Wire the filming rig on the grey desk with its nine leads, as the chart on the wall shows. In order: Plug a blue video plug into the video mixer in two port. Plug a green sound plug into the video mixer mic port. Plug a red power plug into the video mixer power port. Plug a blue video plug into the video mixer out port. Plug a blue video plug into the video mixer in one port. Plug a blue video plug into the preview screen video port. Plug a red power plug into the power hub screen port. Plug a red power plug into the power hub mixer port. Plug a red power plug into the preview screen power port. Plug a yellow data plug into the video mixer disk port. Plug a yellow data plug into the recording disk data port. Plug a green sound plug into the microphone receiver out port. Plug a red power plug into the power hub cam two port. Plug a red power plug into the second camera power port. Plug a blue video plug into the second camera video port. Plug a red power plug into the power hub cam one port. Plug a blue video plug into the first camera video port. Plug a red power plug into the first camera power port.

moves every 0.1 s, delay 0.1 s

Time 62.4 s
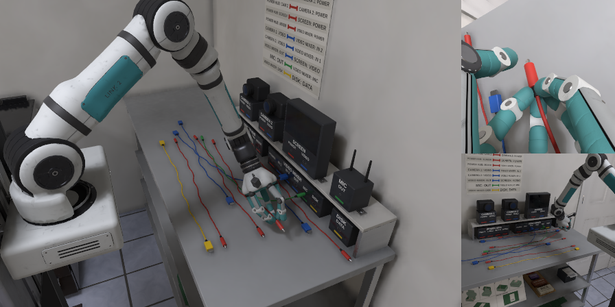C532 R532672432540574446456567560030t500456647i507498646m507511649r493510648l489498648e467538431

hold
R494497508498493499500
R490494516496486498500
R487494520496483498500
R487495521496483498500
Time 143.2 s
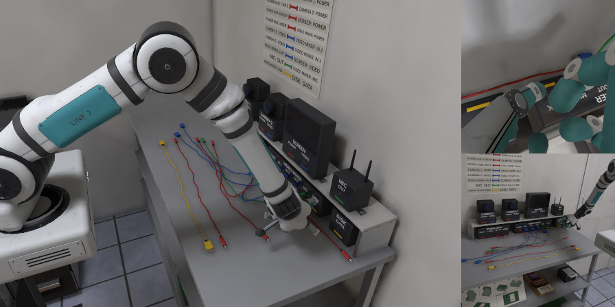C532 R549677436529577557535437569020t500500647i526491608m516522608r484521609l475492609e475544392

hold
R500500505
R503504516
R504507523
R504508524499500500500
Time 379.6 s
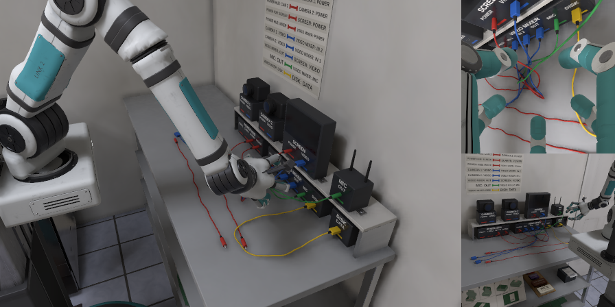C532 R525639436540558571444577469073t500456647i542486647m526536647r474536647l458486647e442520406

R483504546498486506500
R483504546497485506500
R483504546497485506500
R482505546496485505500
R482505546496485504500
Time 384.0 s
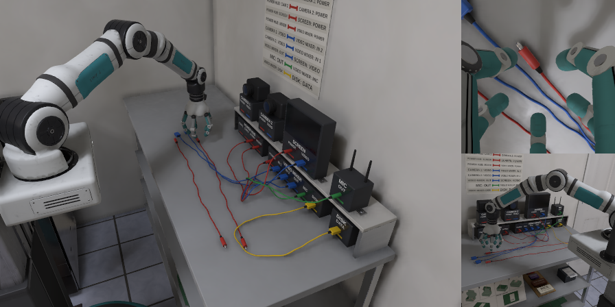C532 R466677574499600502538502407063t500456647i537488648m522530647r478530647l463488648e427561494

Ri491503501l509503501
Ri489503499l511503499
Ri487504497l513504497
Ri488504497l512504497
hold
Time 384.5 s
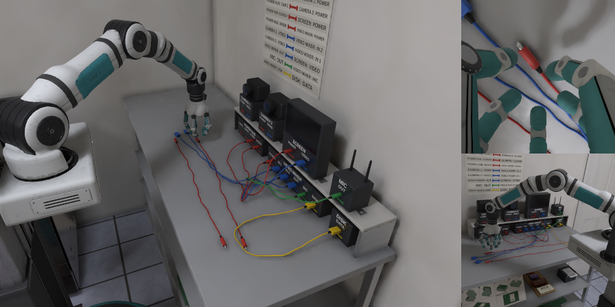C532 R466677574499600502538502407052t500456647i523492649m517523647r483523647l477492649e427561494

Rl504501499
hold
hold
R500507498499500499500
R500514498498500499500
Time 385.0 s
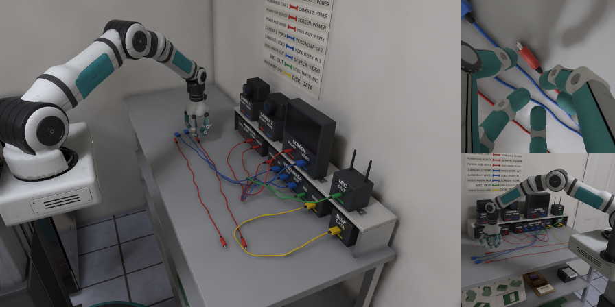C532 R466677574499600502538502407052t500456647i515495647m517523647r483523647l485495647e427561494

R499517498497501499500
R499516498498501499500
R499513498499500499500
R499508498
R499505499
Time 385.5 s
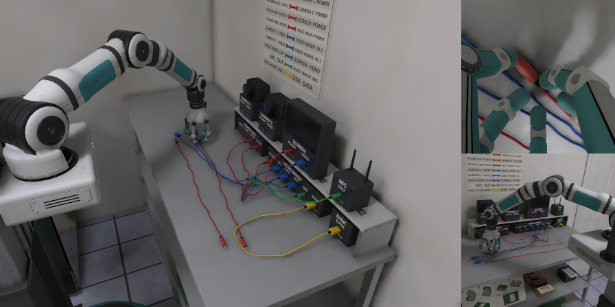C532 R466686573501600498537497407052t500456647i515495647m517523647r483523647l485495647e427569496

R499505500
hold
hold
hold
hold
R500500498
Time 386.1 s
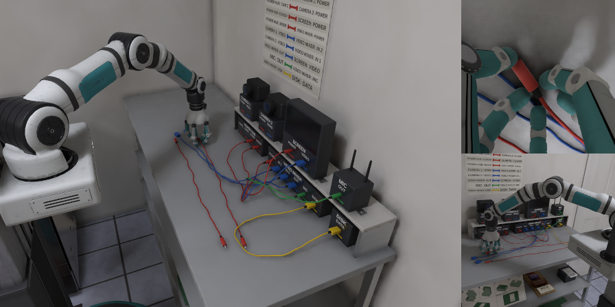C532 R466688574501600498537498407052t500455647i515495647m517523647r483523647l485495647e427570497

R500501498
hold
hold
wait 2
Rm495493501r505493501
hold
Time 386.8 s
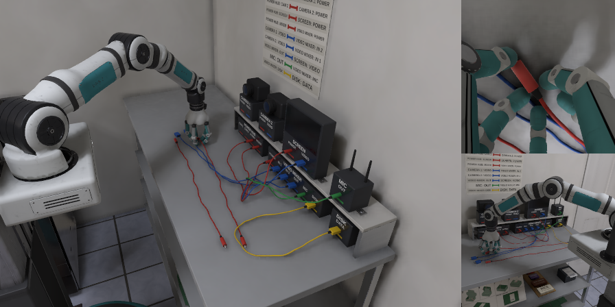C532 R466688574501600498537498407052t500455647i515495647m517523647r483523647l485495647e427571497

Rm495493501r505493501
R499501498m495493500r505493500
Rm495493500r505493500
Rm495492499r506492499
Rm495493498r507491497
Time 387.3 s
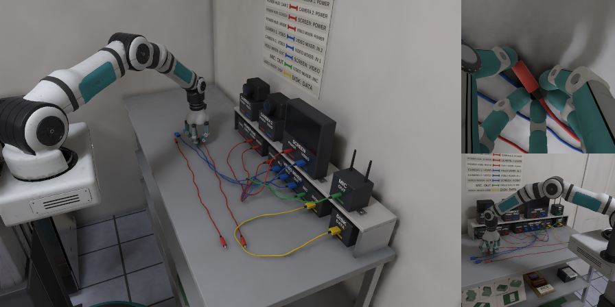C532 R466688573501600498537497407038t500455647i515495647m510513649r488516650l485495647e427571497

Rr506492497
hold
Rr503496498
hold
hold
R500500498505500502500
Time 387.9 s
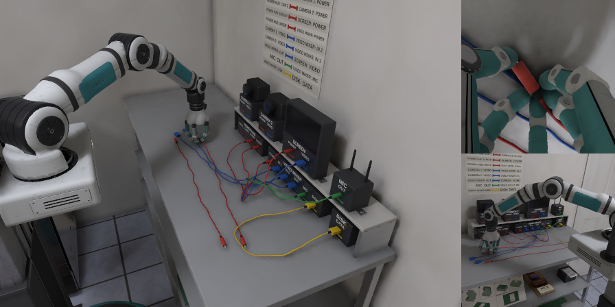C532 R466688573501600498537497407028t500456647i515495647m506507647r493509648l485495647e427571497

R500500497510500504500
R500500497511500504500
R499500497512500504500
R499501497514500505500
R500500496517500506500
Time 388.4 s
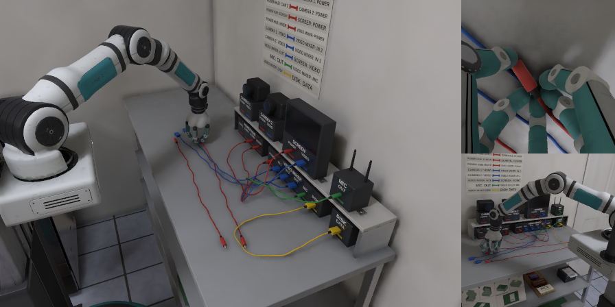C532 R466688573495599513537514408027t500456647i515495647m506506647r494508648l485495647e430564494

R500500495518500506500
R501500495518500506500
R501500496518500507500
R501500496518500507500
R500500496518500506500
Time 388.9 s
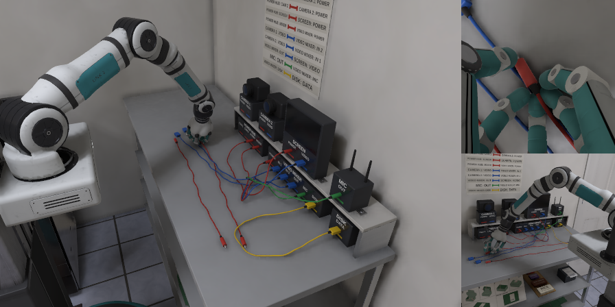C532 R466688573482589543533546418026t500456647i515495647m507506647r494507647l485495647e437559487

R501500496517500506500
R501500497511500503500
hold
R499499499
hold
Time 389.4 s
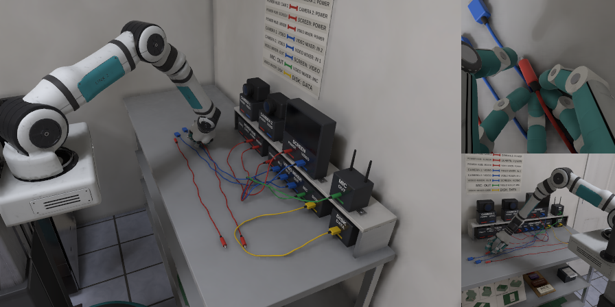C532 R466688572476576561529565430026t500456647i515495647m506507647r494506647l485494647e442560484

hold
Ri492503499l508503499
Ri490503498l509504498
Ri490503497l510504497
Ri493503497
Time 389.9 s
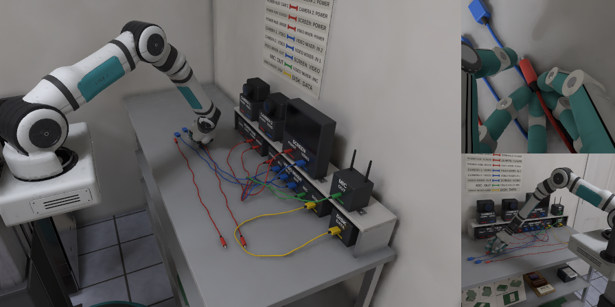C532 R466688572476576561529565430026t500456647i511496647m506507647r494506647l488495647e442560484

hold
hold
hold
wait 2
R500498499
R500496499501500501500
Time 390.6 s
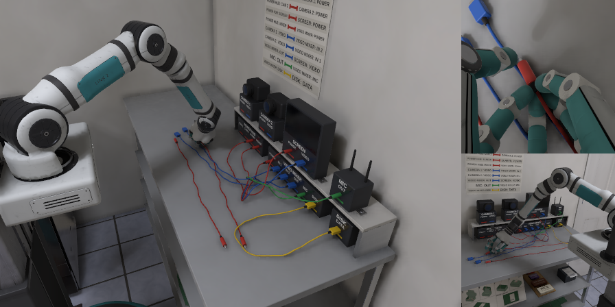C532 R466688572476576561529566430027t500456647i510496647m506508648r494507647l489495648e442560484

R500493498501502501500
R500489496501503500500i490505494
R500481495501506500500i486506490
R501476492501509500500i484507489l507504496
R501473489500512500500i484507489l511505494
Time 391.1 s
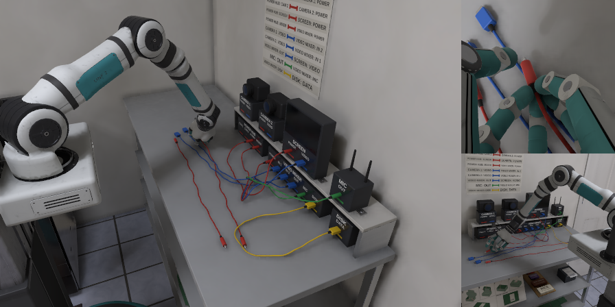C532 R467683571478575563524567430028t500456647i508497646m506510648r494508648l489496647e441556482

R502474488500514500500i484507488
R501483492500509500500i484507488
R500494496500503500500
Ri484506488
Ri484505488
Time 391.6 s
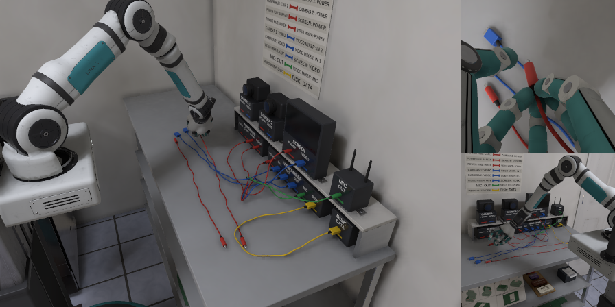C532 R468673567490574566512567427030t500456647i507499645m506511649r493509648l489498648e437545478

hold
R499499502
R495499517500502500500
R490500533500504500500
R487502540500504500500
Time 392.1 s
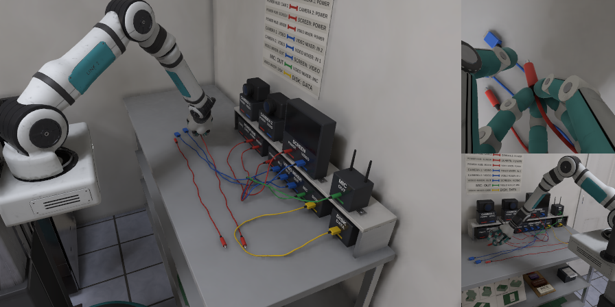C532 R468673571490574566511567426030t500456647i506499645m506511649r493509648l488499648e436546480

R488501540500505500500
R489500539500505499500
R489500539501505499500
R489501540501504500500
R489500537501504500500
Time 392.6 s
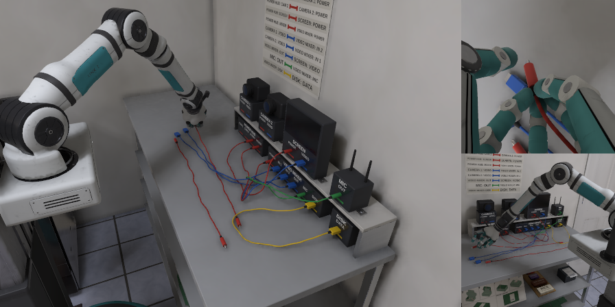C532 R461675593496575567504567426030t500456647i506499645m506511649r493509648l488499648e429554490

R493499522
hold
hold
R500498498
hold
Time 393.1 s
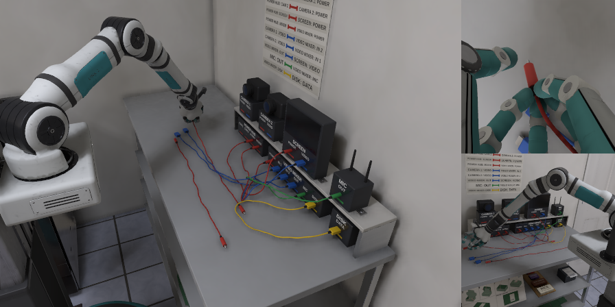C532 R458675604499574567502567426030t500456647i506499645m506511649r493509648l488499648e426559494

R500498497500502500500
R502494488497508500500
R505490478495513499500
R507489473495516498500
R508491472495517498500
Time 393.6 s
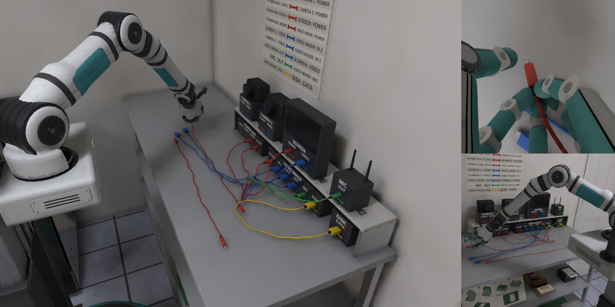C532 R460673599506577564494564424030t500456647i506499645m507511649r493510648l488498648e424554492

R508494473496518498500
R509495472497518497500
R510497471498518496500
R511498472500518495500
R512501473501517495500
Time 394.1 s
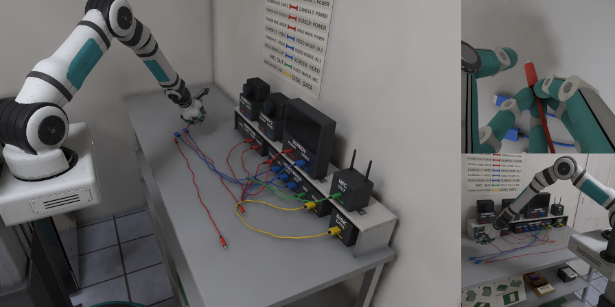C532 R466670585530579553471561426030t500456647i506499645m507511649r493510648l488498648e420545489

R513501475502517495500
R514503476503517494500
R515503479505516493500
R516505481506515493500
R517506483507515493500
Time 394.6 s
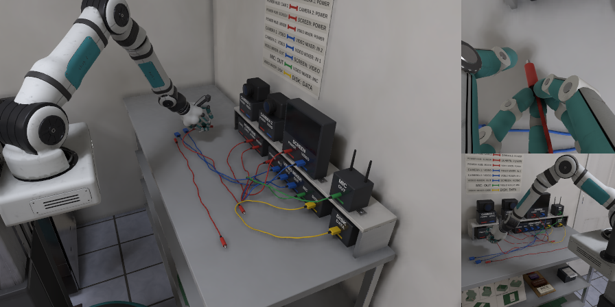C532 R475671573553572544456568442030t500456647i506499645m507511649r493510648l488499648e419544489

R518507486508514493500
R518509489510513493500
R519510491512512492500
R521512494512511492500
R529517501509509494500
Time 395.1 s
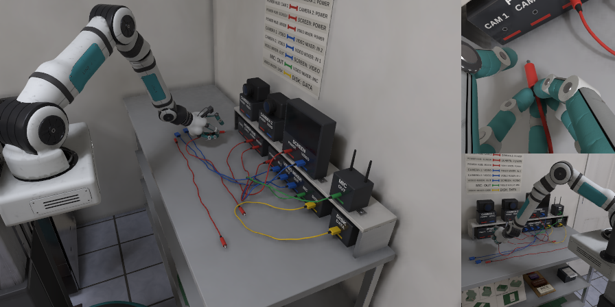C532 R487676566572557540453582467030t500456647i506499645m507511649r493510648l488499648e421552493

R535521507506507496500
R529514507504504498500
R518503505
R508497502
hold
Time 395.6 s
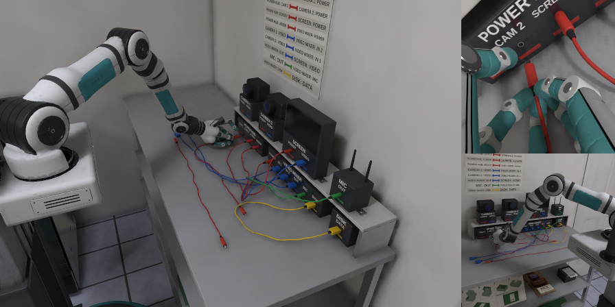C532 R502683570579548537455588482030t500456647i506499645m507511649r493510648l488499648e427567496

hold
hold
R503499501501499498500
R506499502501499497500
R507500502501499497500
